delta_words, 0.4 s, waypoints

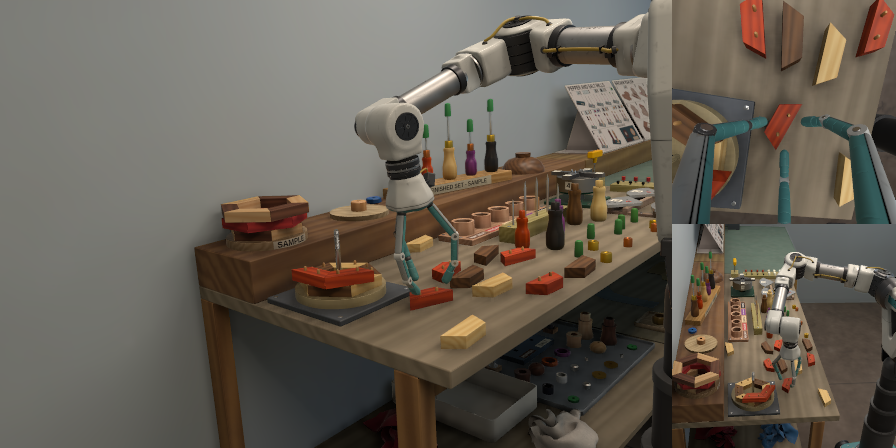R 139 354 1054, 14 99 6, 40 0 -92, 59, tips 0 -36 200, 31 19 200, -31 18 199. Base. Camera 403, -2 22 98, 100 7 0

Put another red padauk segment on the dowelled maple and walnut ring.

R left 1 down 31 away 1 tipaway 0i500500500m500500500 B500500500
